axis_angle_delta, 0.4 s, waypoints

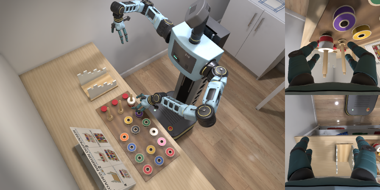R 296 -453 289, 0 0 -100, 0 100 0, 112, tips 19 -66 131, 19 66 131, -19 66 131, -19 -66 131. L 452 -8 101, 37 -53 -76, 82 57 0, 72, tips 19 44 131, 19 -44 131, -19 -44 131, -19 43 131. Base. Camera 860 524 1333, -33 -40 -86, -81 59 4

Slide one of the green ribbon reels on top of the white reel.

right position: 0.0 -0.1 -0.1; rotation: -0.97 -0.26 0.01 0.1
left position: 1.6 9.1 -1.8; rotation: 0.02 0.02 1.00 5.0; gripper: 7.2; thumb: 0.0 0.0 0.0; index: 0.0 0.0 0.0; middle: 0.0 0.0 0.0; ring: 0.0 0.0 0.0
base: 0.0 0.0 0.0
